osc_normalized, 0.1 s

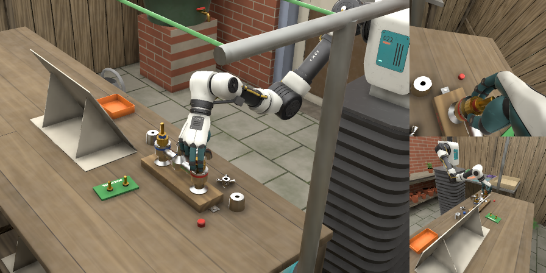R 587 -261 122, 0 -1 -100, 86 52 -1, 29, tips 15 24 124, 24 68 125, 6 68 125, -10 43 56, -22 42 51. Base. Camera 1471 617 949, -62 -60 -51, -71 71 2

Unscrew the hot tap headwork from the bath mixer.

[0.005, -0.003, 0.000, 0.000, -0.003, 0.296, 0.70, -0.001, -0.012, 0.000, 0.000, 0.000, 0.000, 0.000, 0.000, 0.000, 0.000, 0.000, 0.000, 0.000, 0.000, 0.000, 0.000, 0.000, 0.000]
